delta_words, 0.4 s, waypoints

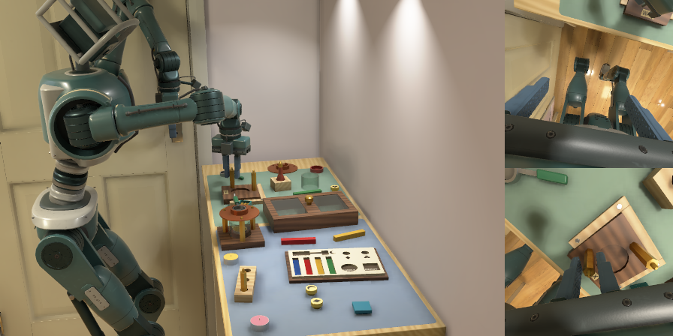R -83 672 1861, -1 100 0, 94 1 -33, 23. L -265 533 1911, 0 100 0, 13 0 -99, 110. Base. Camera 1594, -1 33 94, 100 3 0

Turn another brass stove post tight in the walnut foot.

R right 0 ccw 8 close 5 L right 0
